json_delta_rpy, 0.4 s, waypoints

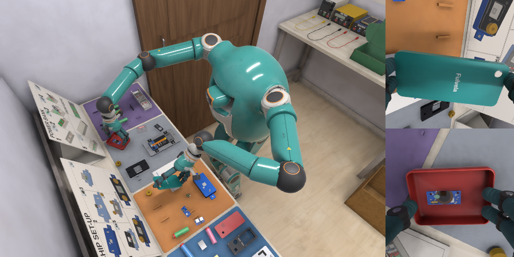R 620 -174 36, 2 -2 -100, -60 80 -3, 73, tips 0 -46 146, 12 44 147, -12 45 146. L 516 217 130, 61 -4 -79, 79 8 61, 120, tips 0 70 145, 12 -66 147, -12 -68 147. Base. Camera 661 646 1008, -32 -55 -78, -86 51 0

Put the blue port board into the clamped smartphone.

{"right": {"position": {"x": -2.7, "y": 5.0, "z": 19.9}, "rotation": {"roll": -0.1, "pitch": -0.2, "yaw": -1.0}, "grip": 0.38, "thumb": {"thumb_x": 0.0, "thumb_y": 13.9, "thumb_z": -14.4}, "index": {"index_x": 0.0, "index_y": -11.1, "index_z": -12.8}, "middle": {"middle_x": 0.0, "middle_y": -11.7, "middle_z": -13.0}}, "left": {"position": {"x": 0.0, "y": -0.3, "z": -0.2}, "grip": 0.83, "thumb": {"thumb_x": 0.0, "thumb_y": -12.5, "thumb_z": 3.0}, "index": {"index_x": 0.0, "index_y": 9.4, "index_z": 2.5}, "middle": {"middle_x": 0.0, "middle_y": 8.3, "middle_z": 1.9}}}
